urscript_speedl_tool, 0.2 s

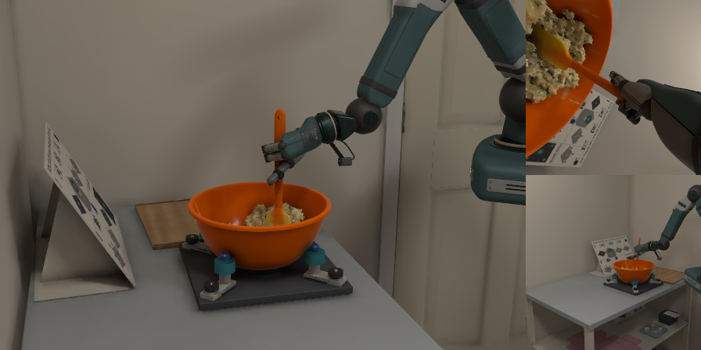R -15 364 1369, -88 32 37, -39 -3 -92, 0, tips 64 97 78, 23 47 56, 6 45 53. Base. Camera 606, 0 28 96, 100 0 0

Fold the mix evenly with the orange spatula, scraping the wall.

speedl(in_tool([-0.051, -0.048, 0.158, 0.24, 0.01, 0.06]), a=5)
rq_move(255)
set_thumb([0.000, 0.000, 0.000])
set_index([0.000, 0.000, 0.000])
set_middle([0.000, 0.000, 0.000])
set_base([0.000, 0.000, 0.00])
